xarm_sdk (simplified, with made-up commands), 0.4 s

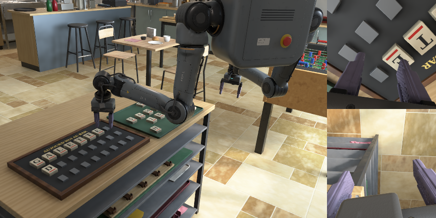R 508 -265 58, 7 0 -100, -67 -74 -5, 94. L 273 530 71, 4 -1 -100, 39 92 0, 50. Base. Camera -928 718 688, 85 -33 -41, -34 -94 5
right.set_servo_cartesian([508.4, -264.7, 58.3, -177.4, -3.2, -42.3])
right.set_gripper_position(850)
left.set_servo_cartesian([273.0, 529.9, 70.9, 179.7, 2.6, 156.9])
left.set_gripper_position(455)
base.move(0.0, 0.0, 0.0)

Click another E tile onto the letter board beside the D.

right.set_servo_cartesian([508.6, -264.9, 58.4, -177.3, -3.2, -42.3])
left.set_servo_cartesian([344.4, 454.0, 70.8, 180.2, 4.1, 167.3])
